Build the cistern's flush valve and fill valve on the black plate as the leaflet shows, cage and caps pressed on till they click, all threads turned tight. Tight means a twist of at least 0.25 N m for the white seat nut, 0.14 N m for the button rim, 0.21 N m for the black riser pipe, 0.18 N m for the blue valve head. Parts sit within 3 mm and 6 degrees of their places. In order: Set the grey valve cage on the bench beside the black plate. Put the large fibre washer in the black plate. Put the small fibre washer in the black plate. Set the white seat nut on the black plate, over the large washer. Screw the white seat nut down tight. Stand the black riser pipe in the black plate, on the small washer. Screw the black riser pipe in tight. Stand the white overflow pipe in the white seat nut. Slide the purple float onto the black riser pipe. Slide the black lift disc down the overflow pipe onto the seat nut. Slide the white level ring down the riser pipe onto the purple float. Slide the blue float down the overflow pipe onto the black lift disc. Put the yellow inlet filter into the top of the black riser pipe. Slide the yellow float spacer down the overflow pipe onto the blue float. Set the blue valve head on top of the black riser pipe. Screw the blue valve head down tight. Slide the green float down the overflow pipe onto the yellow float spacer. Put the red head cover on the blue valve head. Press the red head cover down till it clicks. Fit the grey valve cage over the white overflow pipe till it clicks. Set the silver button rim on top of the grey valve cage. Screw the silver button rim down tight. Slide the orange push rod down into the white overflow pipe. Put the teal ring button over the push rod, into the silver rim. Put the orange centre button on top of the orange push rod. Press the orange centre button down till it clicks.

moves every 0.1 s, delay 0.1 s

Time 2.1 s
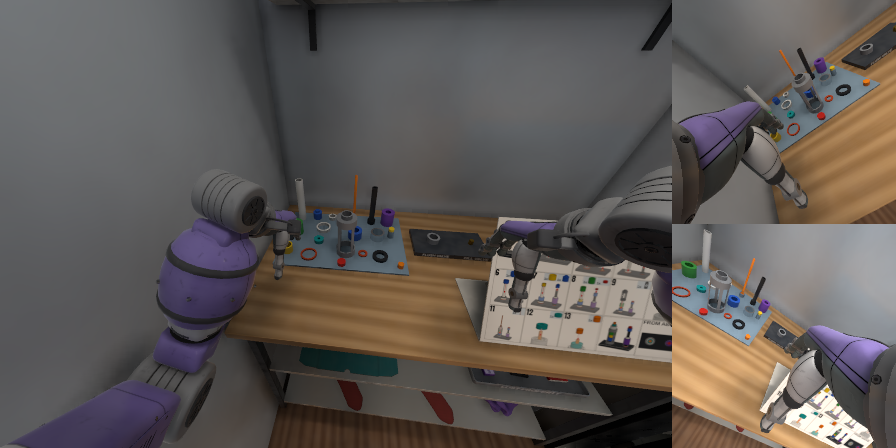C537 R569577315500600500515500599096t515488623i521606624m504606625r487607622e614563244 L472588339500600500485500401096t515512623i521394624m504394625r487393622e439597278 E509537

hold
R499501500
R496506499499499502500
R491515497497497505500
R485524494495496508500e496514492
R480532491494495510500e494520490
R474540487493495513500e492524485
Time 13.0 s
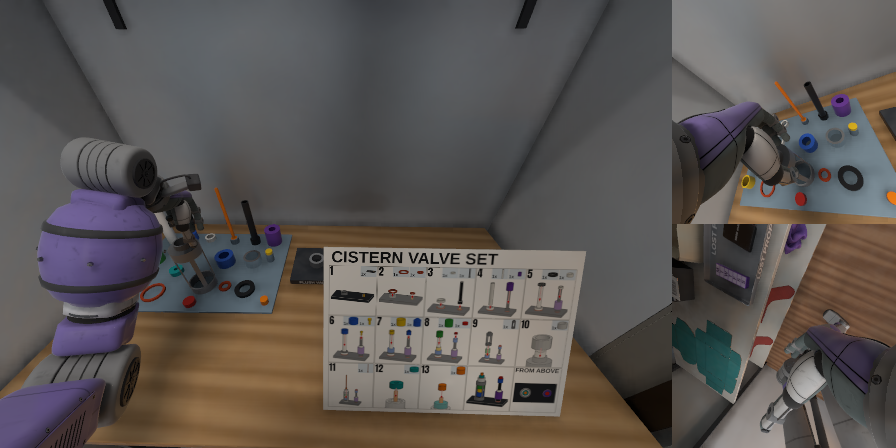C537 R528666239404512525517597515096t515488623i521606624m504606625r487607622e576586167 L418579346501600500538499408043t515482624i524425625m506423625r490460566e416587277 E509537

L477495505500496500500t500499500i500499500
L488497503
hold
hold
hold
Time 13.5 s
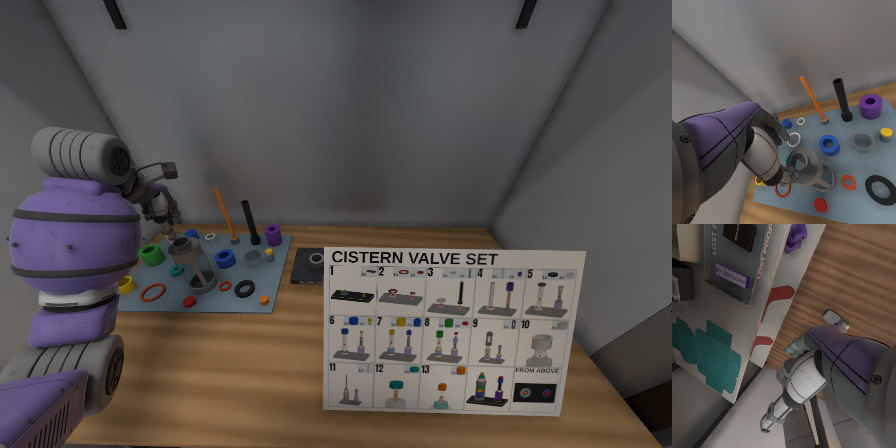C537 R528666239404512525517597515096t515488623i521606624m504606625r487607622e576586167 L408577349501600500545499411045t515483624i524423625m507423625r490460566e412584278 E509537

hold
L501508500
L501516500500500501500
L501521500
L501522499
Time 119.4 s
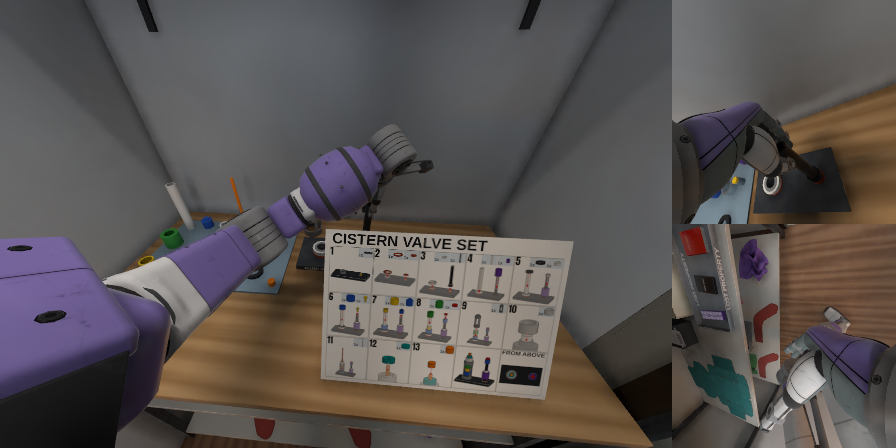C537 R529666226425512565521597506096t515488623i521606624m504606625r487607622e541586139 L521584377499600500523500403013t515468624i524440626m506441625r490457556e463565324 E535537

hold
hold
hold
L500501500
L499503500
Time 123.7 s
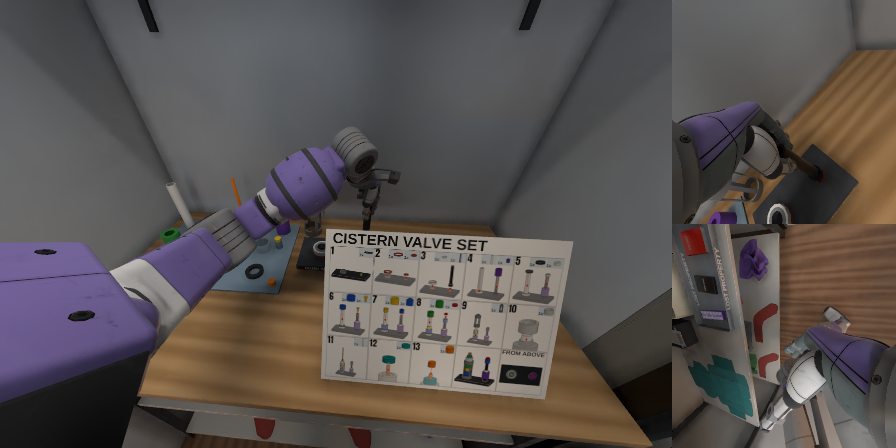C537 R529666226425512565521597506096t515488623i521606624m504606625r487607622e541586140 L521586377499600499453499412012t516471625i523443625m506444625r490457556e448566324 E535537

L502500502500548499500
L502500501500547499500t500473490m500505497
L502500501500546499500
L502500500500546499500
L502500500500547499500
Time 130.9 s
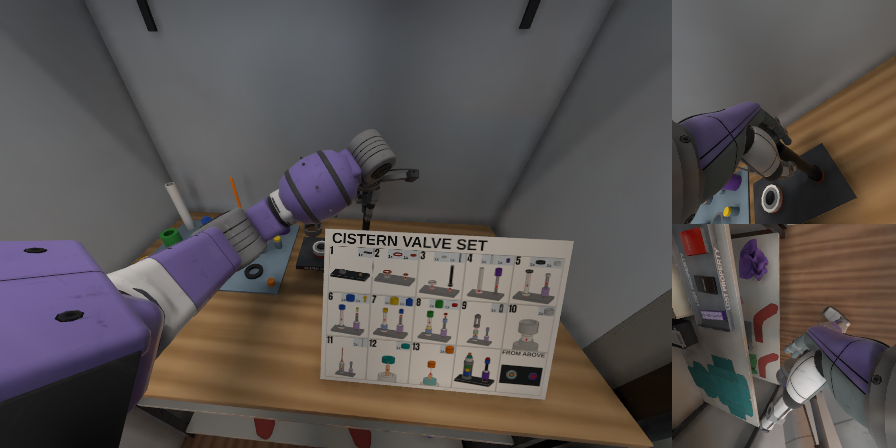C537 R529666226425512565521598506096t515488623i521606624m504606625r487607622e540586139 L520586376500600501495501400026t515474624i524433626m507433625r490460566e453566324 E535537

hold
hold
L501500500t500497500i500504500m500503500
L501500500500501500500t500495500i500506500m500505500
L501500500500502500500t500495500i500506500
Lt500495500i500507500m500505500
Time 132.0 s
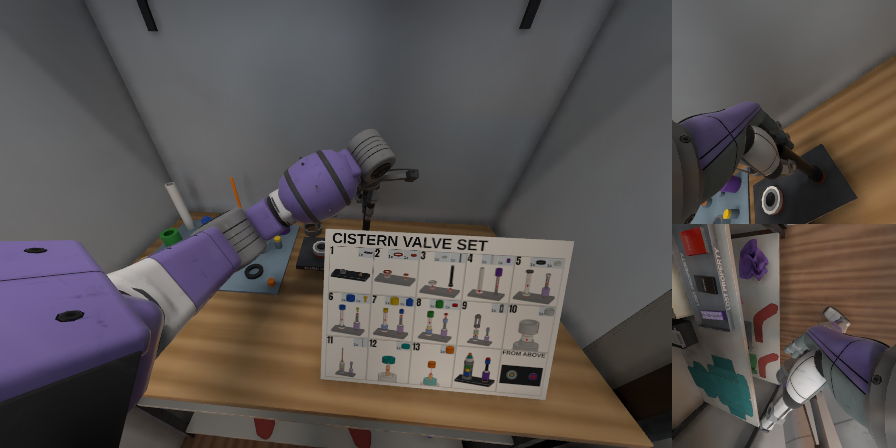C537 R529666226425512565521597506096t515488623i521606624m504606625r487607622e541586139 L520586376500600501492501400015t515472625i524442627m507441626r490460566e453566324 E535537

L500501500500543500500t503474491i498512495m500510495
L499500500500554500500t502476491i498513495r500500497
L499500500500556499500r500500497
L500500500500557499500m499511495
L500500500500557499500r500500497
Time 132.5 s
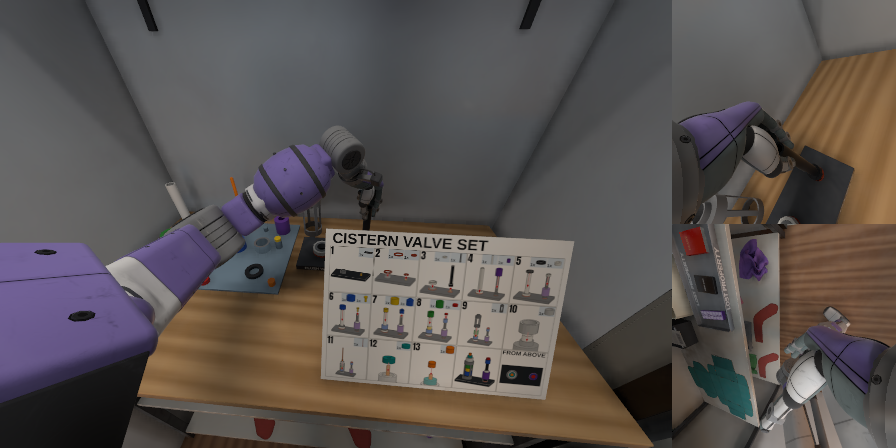C537 R529666226425512565521597506096t515488623i521606624m504606625r487607622e541586139 L520586375499600500430499429012t516468624i525442625m507440625r490460561e443564324 E535537

L500500500500557499500
L501500500500552499500
L501500500500534499500r500499498
hold
hold
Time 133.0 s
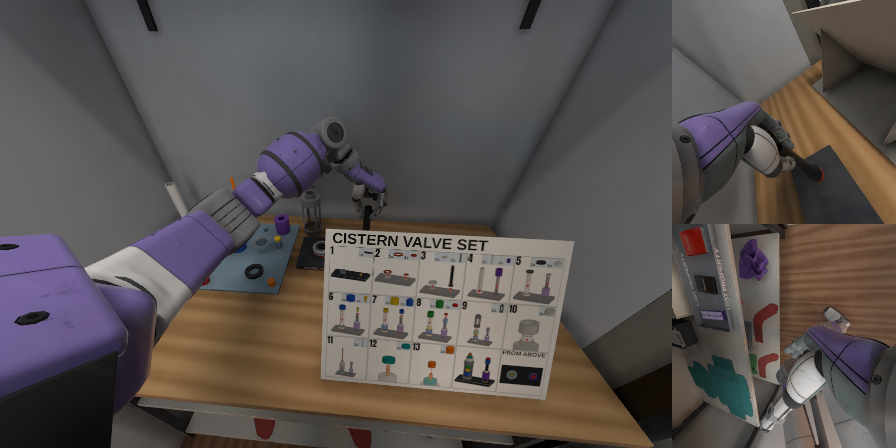C537 R529666226425512565521597506096t515488623i521606624m504606625r487607622e540586139 L520586375501600500400501509011t516468624i525442625m505441625r490459558e451558327 E535537

Lt500477491r500499499
Lt500482494i497509497m500508497
L501500500500501501500t500494498i499503499m500503499
L501500500500502501500t500501500i500499500m500499500r500501501
Lt500501500m500499500
L500500500500498500500t500501500i500498500m500498500
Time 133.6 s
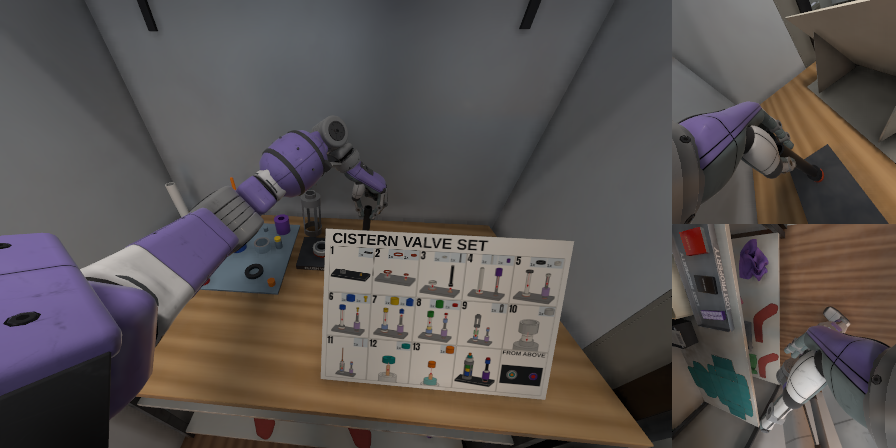C537 R529666226425512565521597506096t515488623i521606624m504606625r487607622e541586139 L520586375500600500401500513014t516469624i525441626m505440625r490458557e452558327 E535537

L500500500500479500500t500501500i500498500m500497500
L500500501500458500500t500504500i500493500m500494500r500500501
L500500500500447500500t499504500i500493500r500501504
L500500500501445500500r500501506
L500500500500445500500t499500500i499498500m501498500r500501506
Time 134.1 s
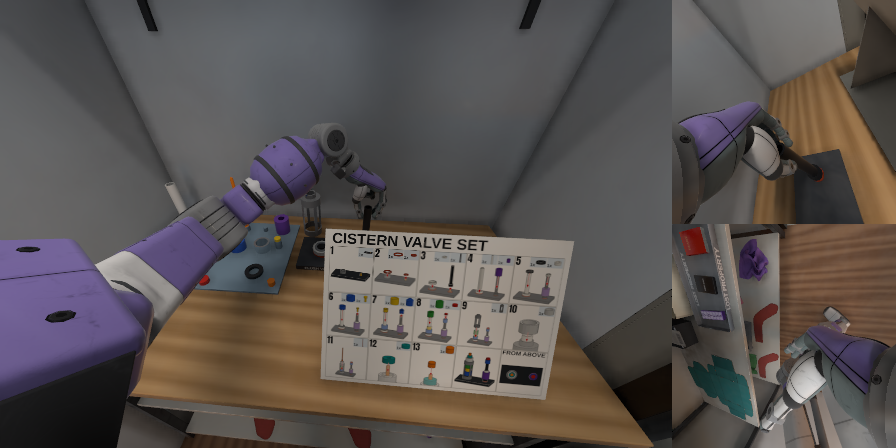C537 R529666226425512565521597506096t515488623i521606624m504606625r487607622e541586139 L520586376499600500406499465024t516474625i525435626m505435625r490459559e444562325 E535537

L501500500500445499500r500500504
L501500501500445499500r500500503
L501500501500447500500e529503502
L500499500500466500500
hold
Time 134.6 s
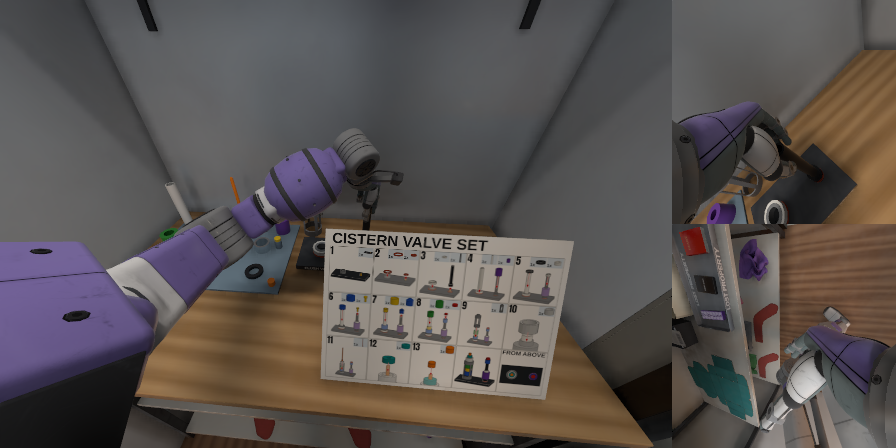C537 R529666226425512565521597506096t515488623i521606624m504606625r487607622e541586139 L520586376500600500474500403026t515474625i524433626m506433625r490460566e449565324 E535537

L499501500500497501500
hold
hold
L500500500500501500500t500496500i500504500m500502500
L500500500500502500500t500494500i500506500m500504500
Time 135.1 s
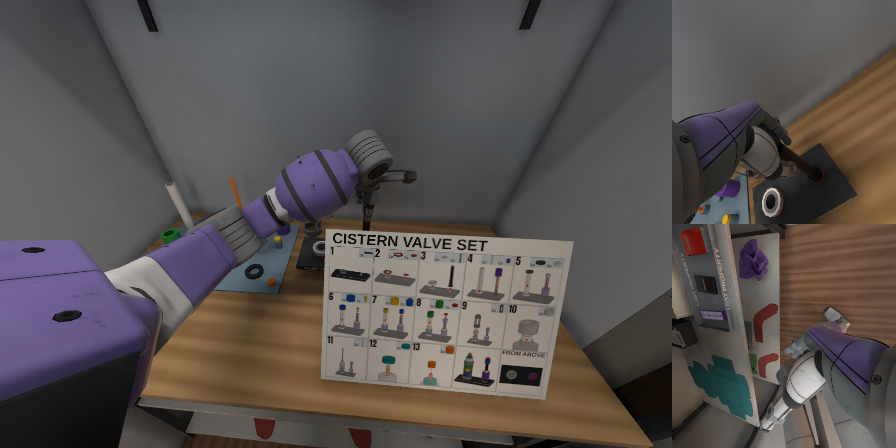C537 R529666226425512565521597506096t515488623i521606624m504606625r487607622e540586139 L520586376500600501487501401026t515474625i524433626m506433625r490460566e451565324 E535537

Li500506500m500504500
L500500500500502500500t500495500i500506500m500504501
Lt500500499i500506500m500504501
L499500501500501500500i500502499m500505500
L500500501500501500500m500506499
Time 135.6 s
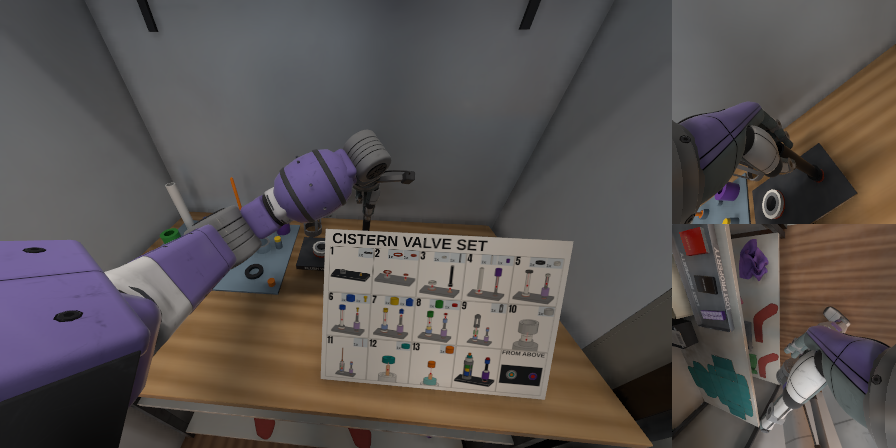C537 R529666226425512565521597506096t515488623i521606624m504606625r487607622e540586139 L520586376500600501484501401016t515470625i524440626m506438626r490460566e451565324 E535537

L500500500500505500500t500491498i499504498m500503498
L500500499499522500500t501482496i498509498m499505498r500500498
L500500499499541500500m499504497r500500497
L499500500500551500500t500482495i499509498m500507497
L499500500500554499500t500481494i498510497m500509496r500500497
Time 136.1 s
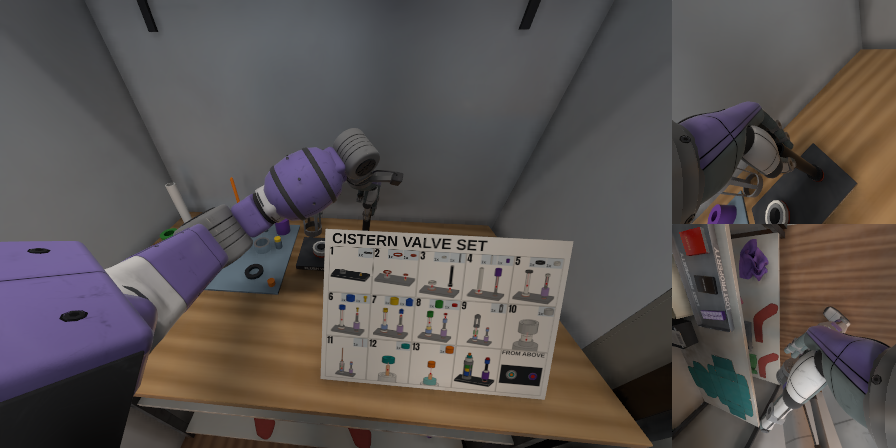C537 R529666226425512565521597506096t515488623i521606624m504606625r487607622e540586139 L520586376499600500456500410013t516468624i524442626m506440626r490460564e446564324 E535537

L499500501500553499500t500479493i498512496m500510496r500500497
L500500501500553499500t500477491i497513495m499511495
L500500500500553500500t500476491r500500497
L500500500500550499500
L500500500500533499500r500499497
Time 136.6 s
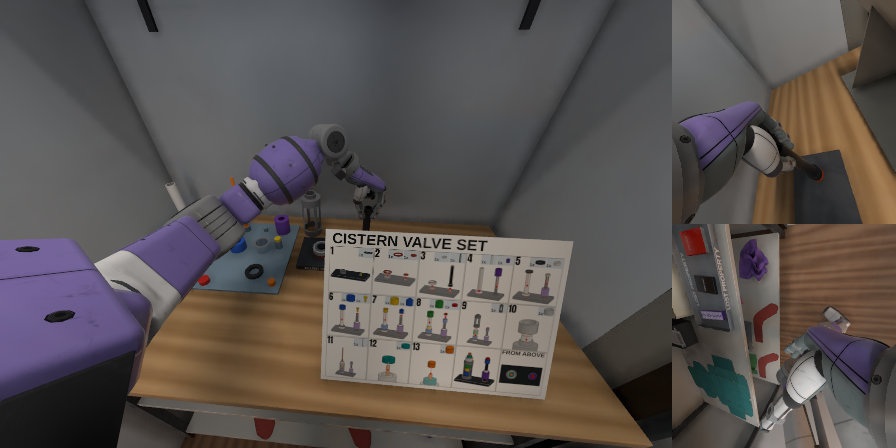C537 R529666226425512565521597506096t515488623i521606624m504606625r487607622e541586139 L520587376499600500402500482011t516468624i524442626m505440625r490460560e445560326 E535537

L500500500500513499500
L500500500500503500500
Lt499479493i498511496m501509496r500499499
Lt499483494i498509496m501507496r500499499
Lt499487496i498507498m500505498
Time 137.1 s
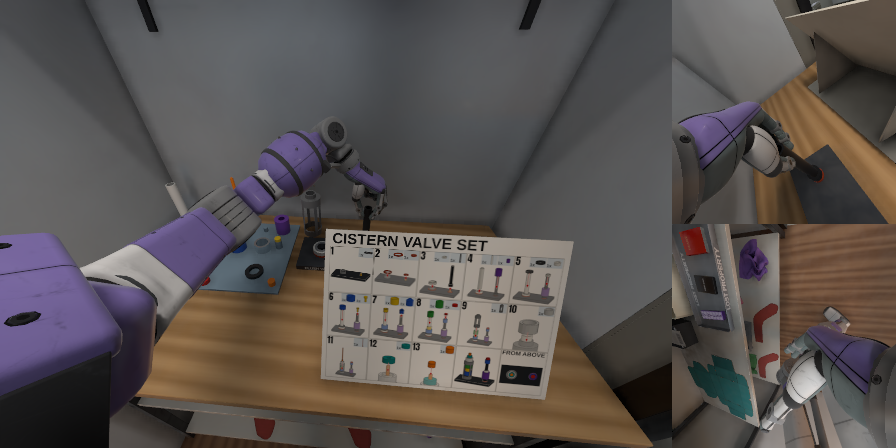C537 R529666226425512565521597506096t515488623i521606624m504606625r487607622e541586139 L520587375501600500401501512011t516468625i524443626m505440625r490459557e451557327 E535537

Lt500495499i499502499m499502499
L501500500500501500500t501500500i500499500m499500500r500501501
Lt501501500i500499500m499499500
L500500501500498500500t500501500i500498500m500499500
L500500501500478501500t500501500i500498500m500498500
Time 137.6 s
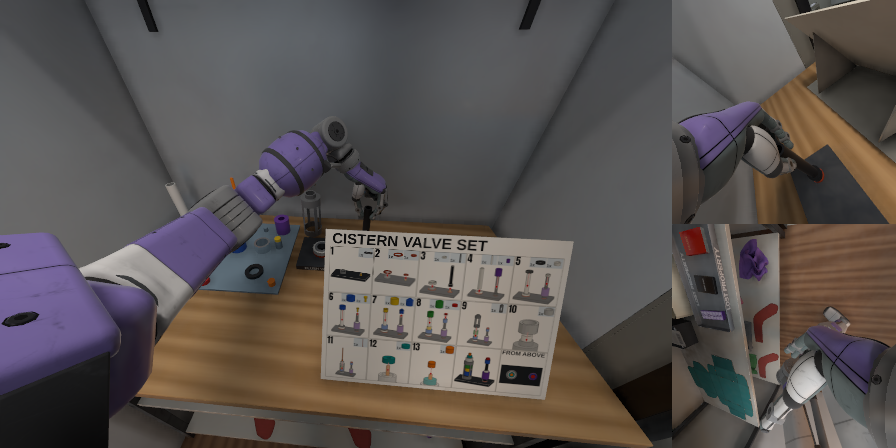C537 R529666226425512565521597506096t515488623i521606624m504606625r487607622e541586139 L520586375501600500401501512016t516470625i524441626m505439625r490459557e452557327 E535537

L500501501500456501500t500505500i500493500m500495500r500500501
L499501500500444500500t499505499i500491499m500495500r500501505
L500500500500442499500t499503500i499494500m501496500r500501506
L501499500500441499500t499500500r500501506
L501500500500441500500r500500504
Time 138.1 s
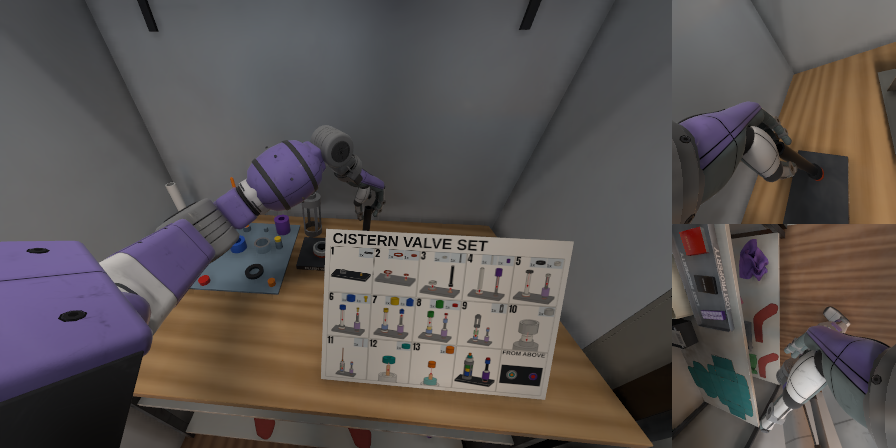C537 R529666226425512565521597506096t515488623i521606624m504606625r487607622e541586139 L520587376500600500430500429028t515475625i524432626m506433625r490460563e442562324 E535537

L501500500500442500500
L500500501500446500500
L500500500501463500500e526500502
L500500500r500500501
hold
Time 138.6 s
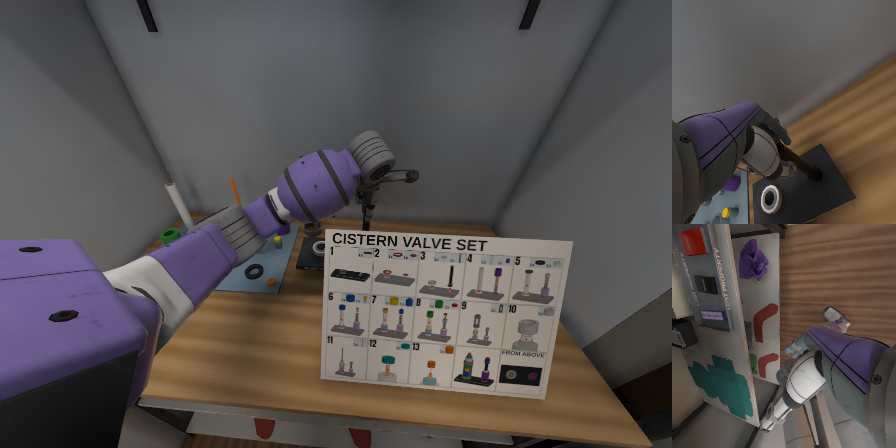C537 R529666226425512565521597506096t515488623i521606624m504606625r487607622e540586139 L520587376500600501495501400027t515474625i523432626m506433626r490460565e452565325 E535537

hold
Lt500495500i500505500m500503500
L500501500499501500500t500493500i500507500m500505500
Li500507500m500505500
L499501500500502500500t500499500i500507500m500506500
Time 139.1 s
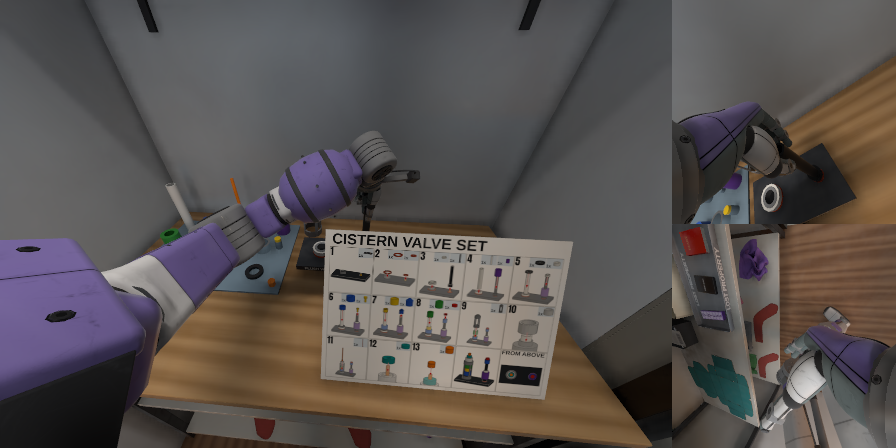C537 R529666226425512565521597506096t515488623i521606624m504606625r487607622e540586140 L520587376500600500494500400019t515470625i523437626m506436626r490460566e452564325 E535537

Li500507499m500506499
L499500500500502500500i500502499m500506500
Lt500491498i500505498m500502499
L500500499500505500500t501481494i499508497m500505497r500500498
L500501499500523500500t502475491i498513496m499508495r500500497
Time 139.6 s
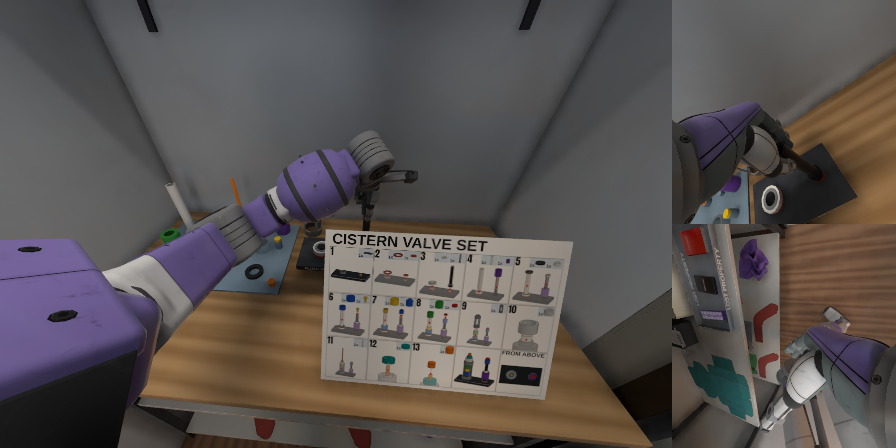C537 R529666226425512565521598506096t515488623i521606624m504606625r487607622e540586139 L520587376500600501491501400015t515470625i524441626m506440626r490460566e451564325 E535537

L500501500500543500500t501481493i498511496m499508496
L500500500500554500500t501481494i497511496r500500497
L499500500500557500500t501479493i497512496m500510496r500500497
L500500500500555500500t501477491i497513495m500510495
L500500500500556499500t501476491i497514495m500511495r500500497
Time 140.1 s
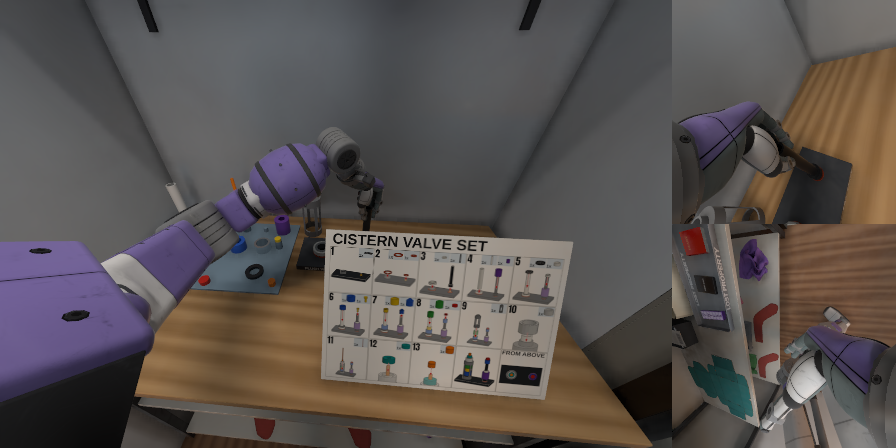C537 R529666226425512565521597506096t515488623i521606624m504606625r487607622e541586140 L520587376499600501423500437012t516467624i524441626m506440625r490460561e441562324 E535537

L500500500499556499500
L500500500500553499500r500499497
L501499500500535499500
hold
Lr500499498
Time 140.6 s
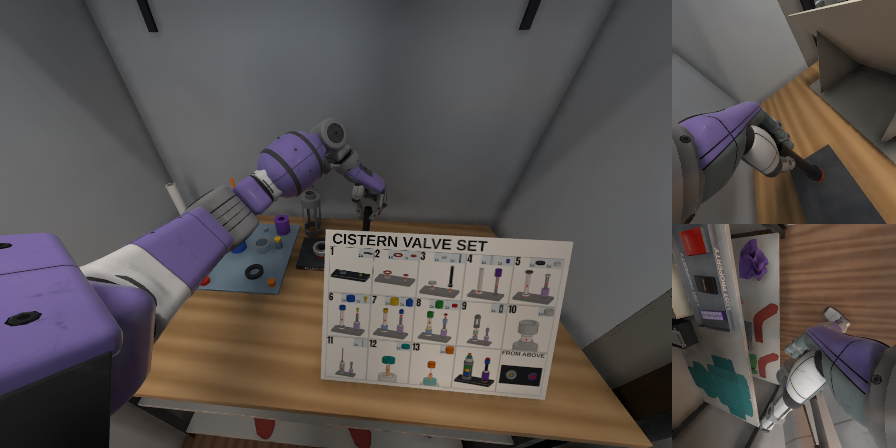C537 R529666226425512565521597506096t515488623i521606624m504606625r487607622e540586139 L520587375501600500401501511011t515468624i524442626m506441625r490459558e450557327 E535537

hold
hold
Lr500498499
L500500500501501500500t501487497i498507498m500506498r500499500
Lt500499500i500501500m500501500r500501500
L500500500500501500500t500501500i500499500m500499500r500501501
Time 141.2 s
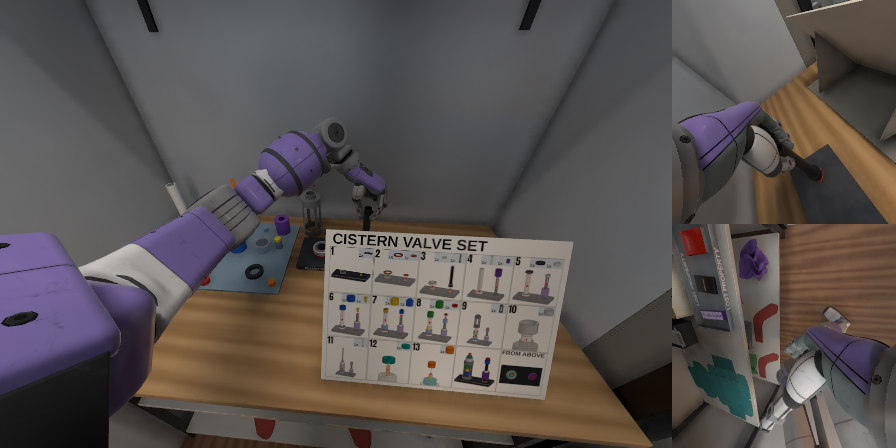C537 R529666226425512565521597506096t515488623i521606624m504606625r487607622e541586139 L520587376501600500401501512012t515468625i524442626m506440625r490457556e451557327 E535537

L500500500500501501500t500501500i500498500m500498500
L500500500500489501500t500501499i500498499m500498499
L500500500500466501500t500502499i500498499m500497499
L499501500500449500500t500505499i500492499m500494500r500501503
L499500500500444499500t500504500i499492500r500501505
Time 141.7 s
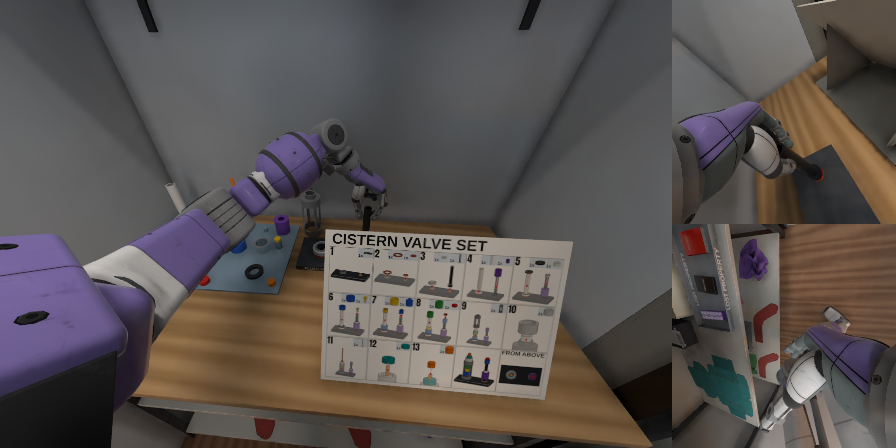C537 R529666226425512565521598506096t515488623i521606624m504606625r487607622e540586139 L520587376499600501400499492018t515471624i525439625m506438625r490458557e447559326 E535537

L500500500500442499500t500502500i499495500r500502506
L501500501500441499500m501499500r500501506
L501500501500441500500t500499500
L501500501500442500500r500500503
L501500500500454500500e531502504
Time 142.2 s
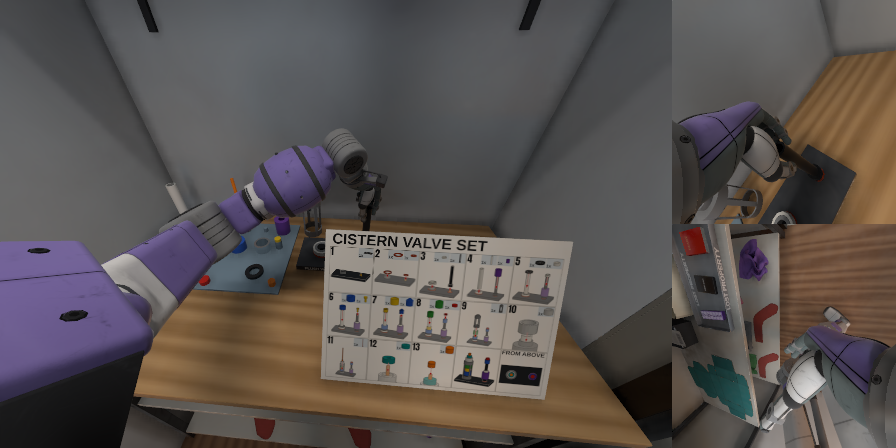C537 R529666226425512565521597506096t515488623i521606624m504606625r487607622e541586140 L520587376500600500455500411027t515474624i524432625m506433625r490460564e444563324 E535537

L500500500500476500500
L499500500
hold
L500500500500500501500
hold
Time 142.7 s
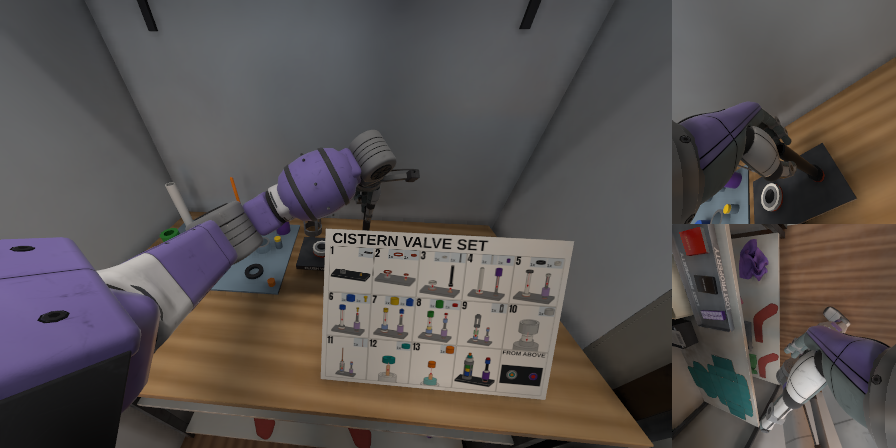C537 R529666226425512565521597506096t515488623i521606624m504606625r487607622e541586139 L520586376500600500495500400026t515474624i524432625m507433625r490460566e452563325 E535537

hold
L500501500500501500500t500496500i500505500m500505500
hold
L500501500500501500500t500496500i500505500m500505500
L501500500500502500500t500496500i500505500m500505500
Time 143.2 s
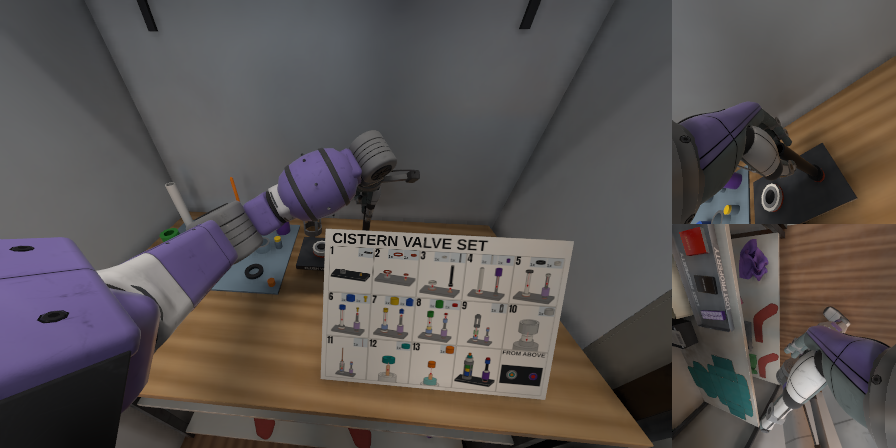C537 R529666226425512565521597506096t515488623i521606624m504606625r487607622e541586139 L520587376500600501495501400021t515471624i524436625m507436625r490460566e452563325 E535537

Lt500501500i500505500m500505500
L500500500500501500500i500505500m500505500
L500500500500501500500t500498500i500501500m500501500
L500500499500505500500t501488497i499503499m499504498r500499499
L500500499499524500500t502479494i498507497m499507496r500500497
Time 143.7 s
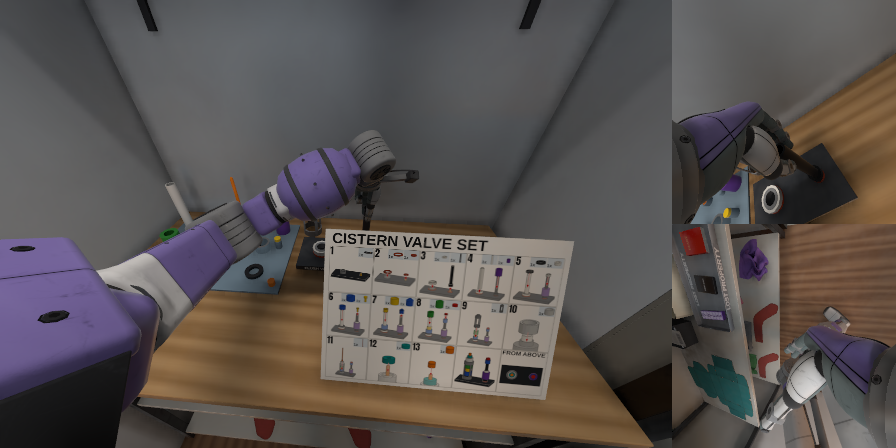C537 R529666226425512565521597506096t515488623i521606624m504606625r487607622e540586139 L520587376499600501492501400016t515471625i524441626m507440626r490460566e451563325 E535537

L500501499499543500500t502474490i498511495m499511494
L500500500500554499500t501480493i498510496m500510495r500500497
L500500500500556499500t500479492i498511496m500511495r500500497
L500500500500556499500t500478492
L500500500500555499500r500500497
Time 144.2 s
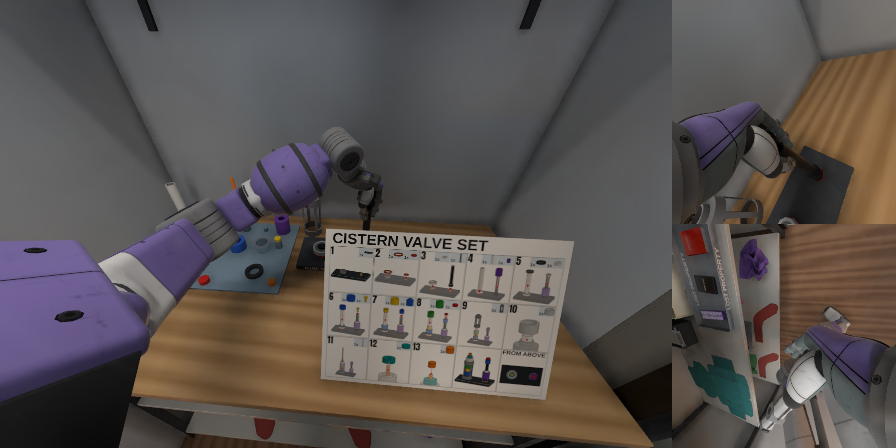C537 R529666226425512565521597506096t515488623i521606624m504606625r487607622e541586139 L520587376499600500429500430012t516468624i524441625m506441625r490460562e441561324 E535537

L500500500500556499500r500499497
L500500499500552500500
L501499499500535499500
L501499499501514499500t500478492r500499498
L501499499501503500500
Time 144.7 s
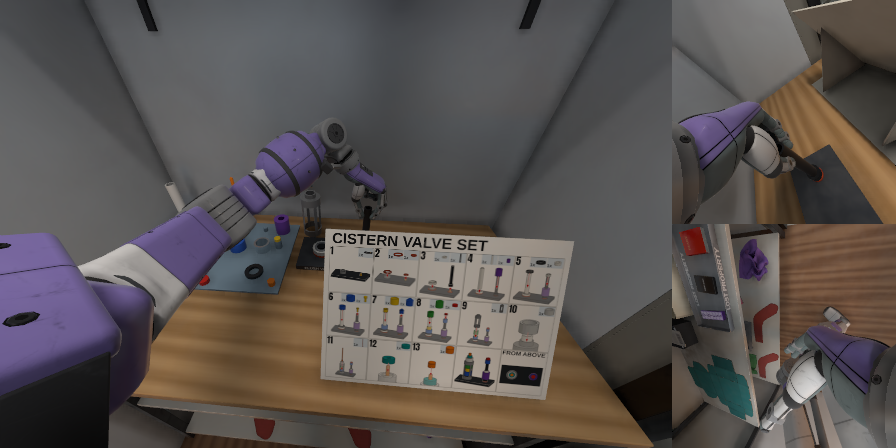C537 R529666226425512565521598506096t515488623i521606624m504606625r487607622e540586139 L520587375501600500400501509012t516468624i524441625m506441625r490459558e450557327 E535537

hold
Lr500499499
Lt500483494i499508497m500508496
Lt500494498i500503499m500503499
L500500500500501500500t500501500i500499500m500499500r500501501
